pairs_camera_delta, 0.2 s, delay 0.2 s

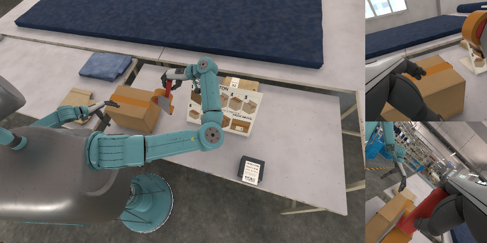R -65 -165 853, -33 38 86, -91 -38 -18, 16, tips 15 30 125, 21 61 125, 4 62 125. L -384 -36 995, 59 47 66, -27 88 -39, 96, tips 15 12 123, 22 -105 124, 4 -107 125. Base. Camera 1850, -11 -49 -87

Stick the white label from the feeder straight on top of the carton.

R: position x=+1 y=+0 z=-1 rotation rx=+0.2 ry=-0.3 rz=+0.2 grip=-15 thumb thumb_x=+3 thumb_y=+34 thumb_z=-15 index index_x=+0 index_y=-19 index_z=-7 middle middle_x=+1 middle_y=-13 middle_z=-7 | L: position x=+0 y=+0 z=+0 rotation rx=+0.0 ry=-0.1 rz=+0.0 thumb thumb_x=-1 thumb_y=+0 thumb_z=+0 index index_x=+0 index_y=+0 index_z=+0 middle middle_x=-1 middle_y=+0 middle_z=+0 | base forward=-38 left=-48 turn_left=+3.6
